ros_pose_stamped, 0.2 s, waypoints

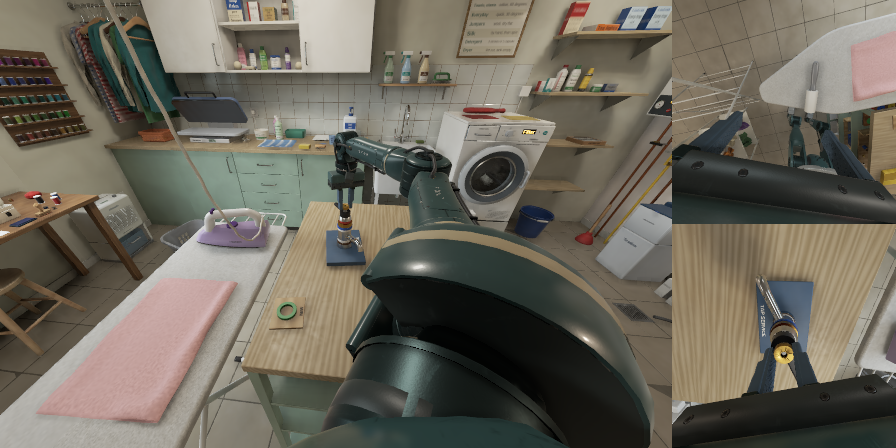R 409 -675 196, 0 0 -100, 66 75 0, 24. L 436 321 427, 0 0 -100, 0 -100 0, 110. Base. Head -58 33. Camera 76 -76 566, 44 -71 -55, -85 -53 0
right_pose: {position: {x: 0.4089, y: -0.6751, z: 0.1960}, orientation: {x: -0.354, y: -0.935, z: 0.000, w: 0.000}}
right_gripper: {position: 0.0239}
left_pose: {position: {x: 0.4359, y: 0.3214, z: 0.4273}, orientation: {x: -1.000, y: 0.000, z: 0.000, w: 0.000}}
left_gripper: {position: 0.1100}
base: {forward: 0.0000, left: 0.0000, turn_left: 0.000}
head: {pan: -1.017, tilt: 0.580}

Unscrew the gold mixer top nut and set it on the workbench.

right_pose: {position: {x: 0.4141, y: -0.6615, z: 0.2255}, orientation: {x: -0.358, y: -0.934, z: 0.000, w: 0.000}}
right_gripper: {position: 0.0140}
left_pose: {position: {x: 0.4359, y: 0.3214, z: 0.4267}, orientation: {x: -1.000, y: 0.000, z: 0.000, w: 0.000}}
base: {forward: 0.0001, left: 0.0000, turn_left: -0.001}
head: {pan: -1.011, tilt: 0.579}
